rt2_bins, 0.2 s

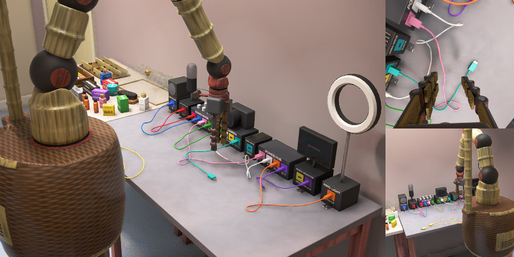R 569 -75 909, 0 0 -100, -88 -47 0, 50. Base. Camera -467 -1245 1697, 56 71 -43, 78 -62 0

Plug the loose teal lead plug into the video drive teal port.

0 105 114 128 128 127 68 158 128 128 128
